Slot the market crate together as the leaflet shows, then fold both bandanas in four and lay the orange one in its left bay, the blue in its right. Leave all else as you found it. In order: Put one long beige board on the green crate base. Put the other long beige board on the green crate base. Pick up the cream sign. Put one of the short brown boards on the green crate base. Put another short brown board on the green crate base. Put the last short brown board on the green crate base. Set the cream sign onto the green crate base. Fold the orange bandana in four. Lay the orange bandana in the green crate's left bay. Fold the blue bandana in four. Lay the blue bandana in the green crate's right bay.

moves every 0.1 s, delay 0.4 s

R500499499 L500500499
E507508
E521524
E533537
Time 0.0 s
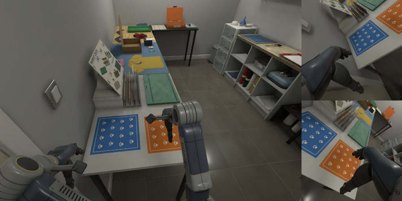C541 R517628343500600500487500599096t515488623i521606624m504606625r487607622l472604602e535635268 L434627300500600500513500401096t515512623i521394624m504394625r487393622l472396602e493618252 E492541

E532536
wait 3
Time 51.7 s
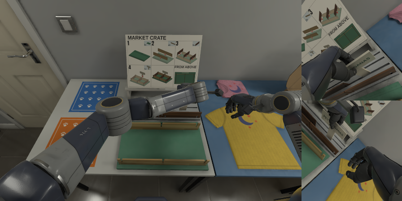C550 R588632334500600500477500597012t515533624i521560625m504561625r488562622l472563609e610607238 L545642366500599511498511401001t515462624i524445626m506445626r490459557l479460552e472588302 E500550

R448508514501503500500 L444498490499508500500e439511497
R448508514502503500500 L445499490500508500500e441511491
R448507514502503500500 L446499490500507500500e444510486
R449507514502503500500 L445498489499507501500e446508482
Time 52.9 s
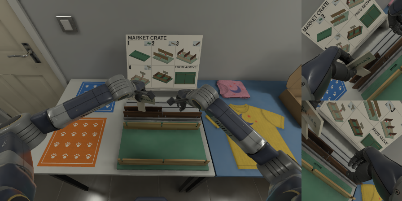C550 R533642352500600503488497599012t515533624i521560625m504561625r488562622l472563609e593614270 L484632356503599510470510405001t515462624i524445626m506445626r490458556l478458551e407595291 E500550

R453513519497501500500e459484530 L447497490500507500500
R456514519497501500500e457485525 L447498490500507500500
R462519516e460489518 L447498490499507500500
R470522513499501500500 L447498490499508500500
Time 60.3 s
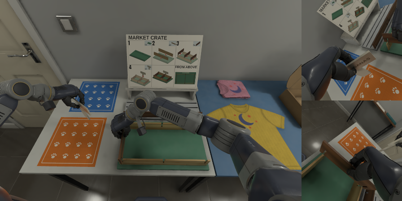C550 R467654319501600499401501485001t515539624i521556625m504554625r487551622l472552609e562607295 L418629345505600507442509419001t514461624i524446626m507445626r490457556l478458551e377589248 E500550

hold
hold
R501500499500499500500
R501501499
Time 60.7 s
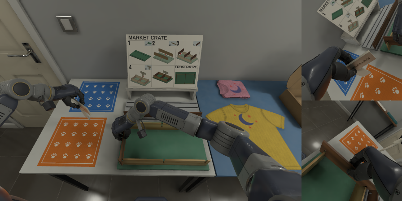C550 R467658319501600499401501485001t515539624i521556625m504554625r487551622l472552609e562609293 L418629345505600507442509419001t514462624i524446626m506445626r490457556l478458551e378589248 E500550

R501503499
R501505499e499499501
R501509499e499500500
R502512499
R501515498
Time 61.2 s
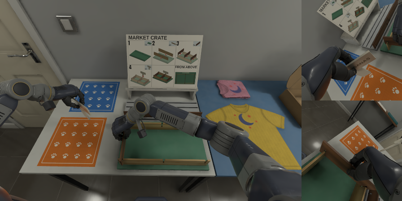C550 R467659319501600499401501484001t515539624i521556625m504554625r487551622l472552609e561609293 L418629345505600507442509419001t514462624i524446626m506445626r490457556l478458551e378589248 E500550

R501514499
R501510499
R501505499
R501502499
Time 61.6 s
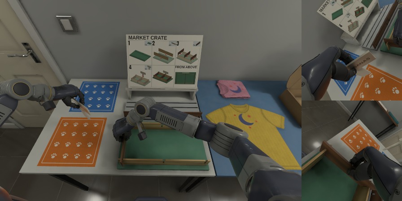C550 R468664319501600499401501484001t515539624i521556625m504554625r487551622l472552609e561610293 L418629345505600507442509419001t514462624i524446626m506445626r490457556l478458551e378589248 E500550

Rt498512496m501498499
hold
hold
Rt499506498i500496499m500499500r500499500
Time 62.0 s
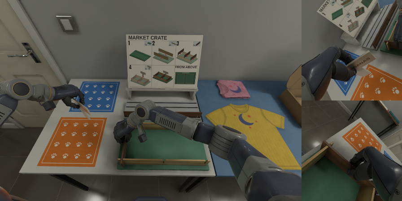C550 R468668319501600499401501484001t515539624i521556625m504554625r487551622l472552609e560611291 L418630345505600507442509419001t514462624i524446626m506445626r490457556l478458551e378589248 E500550

Rt501500500i500499500m499500500r500499500
Rt500498500i500502500m499501500r500502500l500502500
Rt500497500i500503500m500503500r500503500l500503500
Rt500497500i500504500m500504500r500505500l500505500
Rt500496500i500504500m500504500r500504500l500504500
Ri500501500m500504500r500508500l501507500
Rl500507500
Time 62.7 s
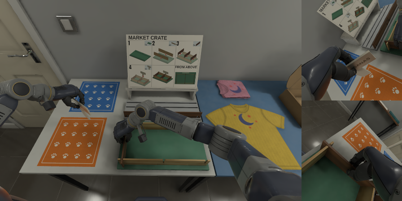C550 R468668320501600499401501484004t515537625i521558626m504555625r487552622l472553609e560611291 L418630345505600507442509419001t514462624i524446626m506445626r490457556l478458551e378589248 E500550

hold
hold
Rl500501500
hold
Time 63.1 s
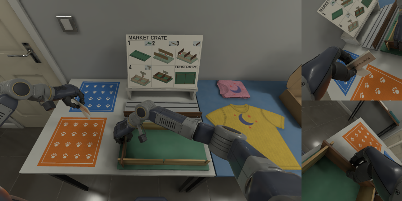C550 R468668319501600499401501484013t515533625i521561626m504560625r487559622l473559609e560612291 L418629345505600507442509419001t514462624i524446626m506445626r490457556l478458551e378589248 E500550

R501496499
R501489499 Lt502487496
R502482501500503500500
R504477505500507500500
R507478511501515501500e512495502
